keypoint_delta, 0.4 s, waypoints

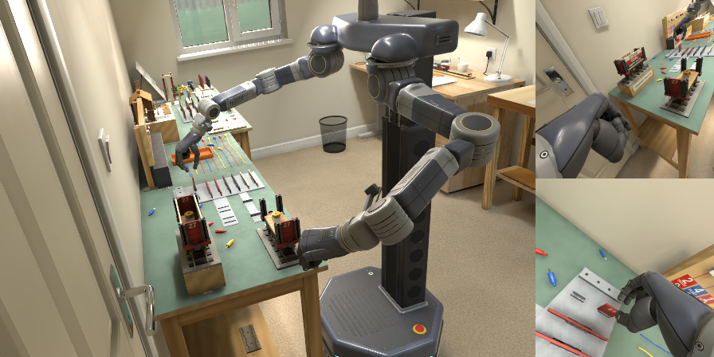R -370 618 1456, 1 100 0, -95 1 -30, 17, tips 15 31 124, 24 62 125, 7 63 125, -10 41 66, -22 39 60. L 41 574 752, -13 92 37, 95 23 -23, 0, tips 21 -44 81, 17 -48 125, 6 -44 74, -10 -40 66, -22 -39 60. Base. Camera 719, -5 43 90, 99 11 0

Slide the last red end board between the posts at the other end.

R502538499501500502492500500t500500500i500500500m500500500r500500500l500500500 L500500500t500500500i500500500m500500500r501500500l500500500 B500500500
